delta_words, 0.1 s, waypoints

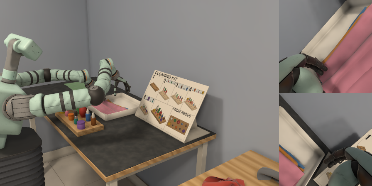R -105 514 1541, 0 100 -1, 82 1 58, 67, tips 13 -1 105, 18 79 105, 4 79 105. L -264 622 1701, -1 100 -1, -82 -1 -57, 64, tips 13 -1 105, 18 -77 105, 3 -78 105. Base. Camera 1461, 0 32 95, 100 0 0

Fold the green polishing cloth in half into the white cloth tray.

R left 4 up 1 away 9 tipaway 1 close 20t501517500i500488500m500492500 L up 20 away 1 tipleft 1 close 14t500493500i500508500m500508500 B500499500
